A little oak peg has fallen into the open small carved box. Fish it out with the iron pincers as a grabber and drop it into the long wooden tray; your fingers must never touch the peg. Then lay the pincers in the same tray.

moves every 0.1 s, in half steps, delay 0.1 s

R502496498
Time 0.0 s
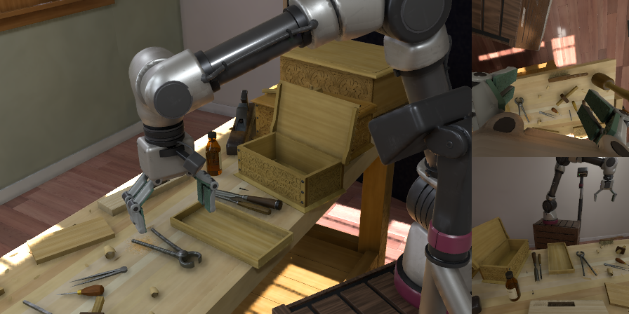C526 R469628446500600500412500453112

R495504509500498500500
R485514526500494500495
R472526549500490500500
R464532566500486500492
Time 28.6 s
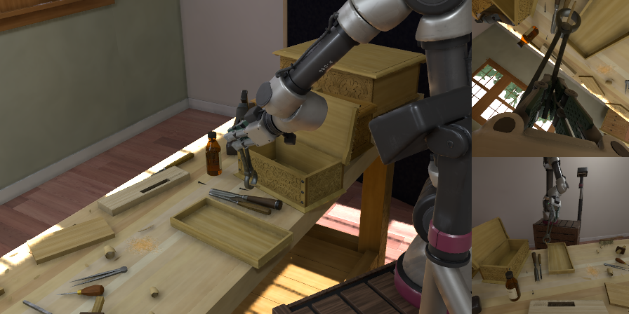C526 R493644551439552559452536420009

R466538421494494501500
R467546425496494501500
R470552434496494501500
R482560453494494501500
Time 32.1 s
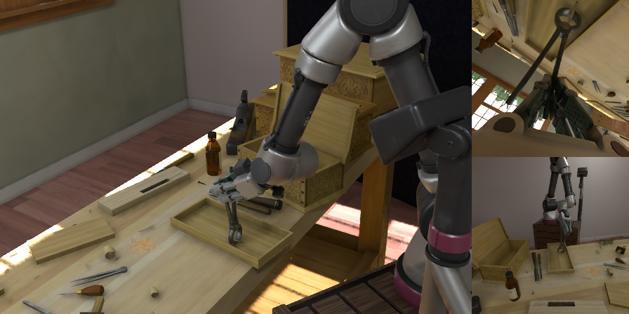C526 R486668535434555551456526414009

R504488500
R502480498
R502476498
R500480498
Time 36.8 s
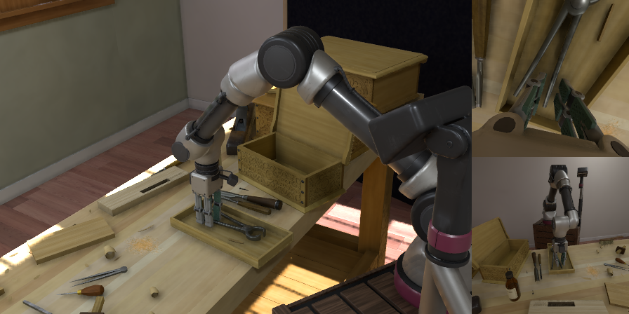C526 R473706567497600502448500415026

R502454498500500500510
R506430497
R511414491500500500540
R522404483
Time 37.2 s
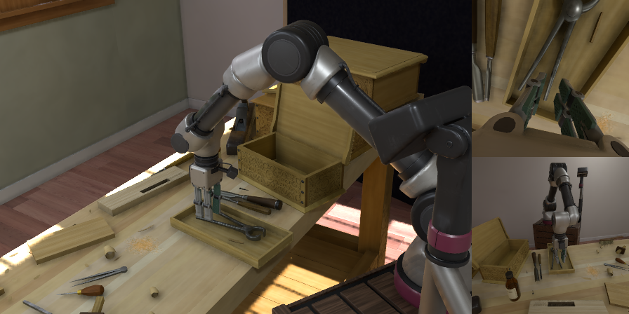C526 R474697567497600502448500415029

R531402476500500500540
R535406474500500500537
R533414474500500500537
R529428477
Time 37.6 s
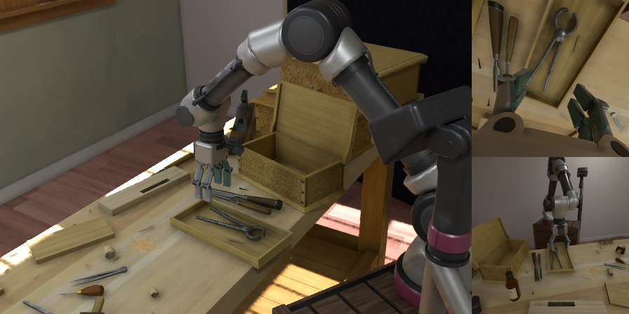C526 R479678562496600502448500415098

R522446483
R513470490498500498500
hold
hold
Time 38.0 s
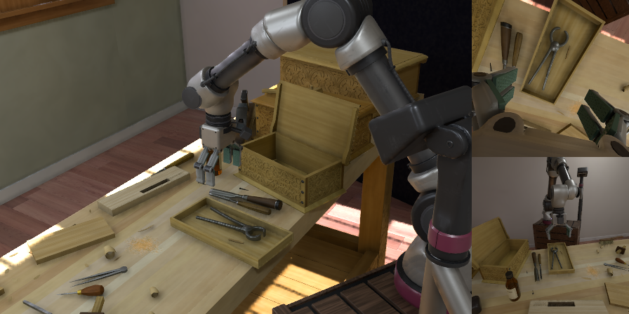C526 R483669560497600502448500415112

hold
R502496498
hold
hold
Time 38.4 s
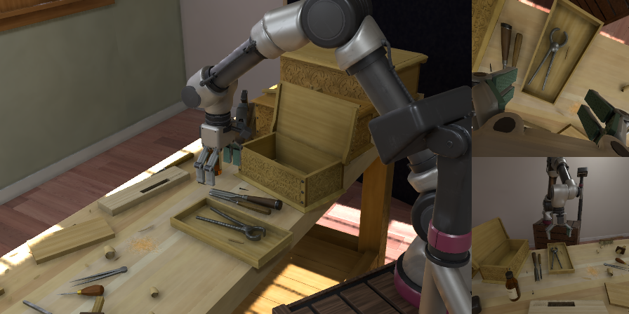C526 R483669560497600502448500415112

hold
hold
hold
hold
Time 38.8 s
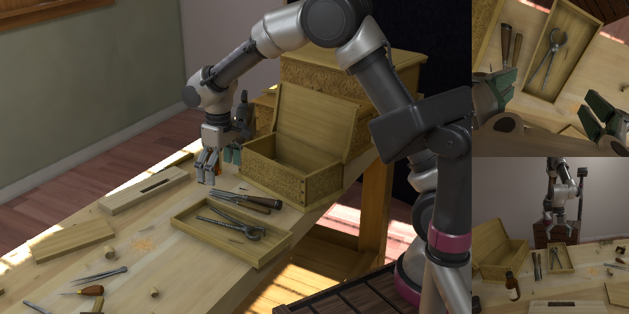C526 R483669560497600502448500415112

hold
hold
hold
hold
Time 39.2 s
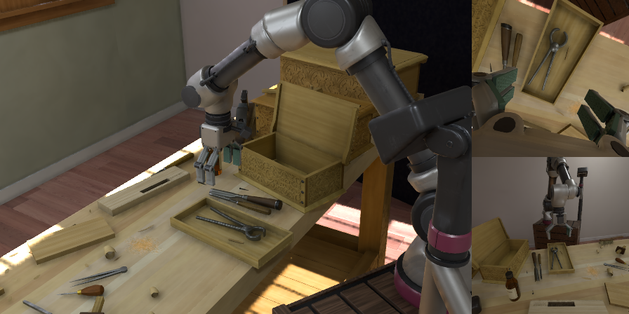C526 R483669560497600502448500415112

done
